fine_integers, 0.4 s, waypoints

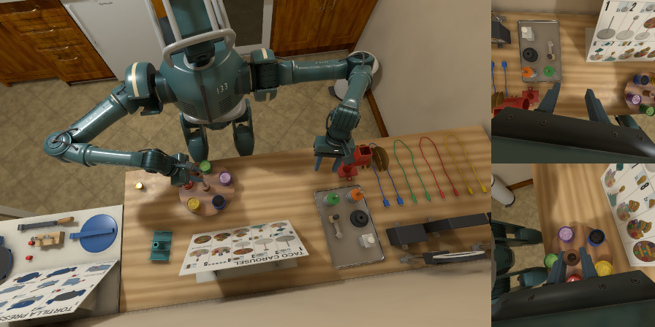R 335 -72 1018, 1 53 -85, 100 -1 0, 25. L 406 370 1142, 33 -7 -94, -22 -98 0, 48. Base. Camera 660 87 1920, -36 3 -93, 12 99 -2
33503,-7205,101831,-19215,-18960,-5541,2514,40620,36960,114200,30436,-3378,5232,4768,0,0,0

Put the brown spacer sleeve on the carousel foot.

33408,-7242,94897,-19123,-19035,-5515,1894,40627,36947,114182,30438,-3379,5230,4768,-14,-1,-1
